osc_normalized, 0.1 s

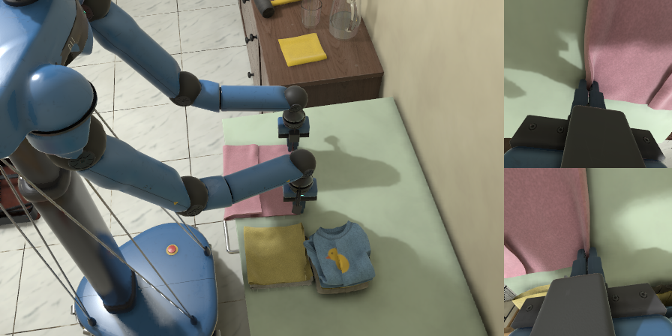R 544 -68 815, -2 0 -100, 99 -11 -2, 7. L 568 163 815, -2 0 -100, -99 11 2, 7. Base. Camera 357 -878 2172, 4 58 -81, 99 -13 -5

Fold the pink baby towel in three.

[0.025, 0.000, 0.031, 0.000, -0.014, 0.014, 0.84, 0.013, 0.000, 0.025, 0.000, 0.000, 0.000, 0.84, 0.000, 0.000, 0.000]
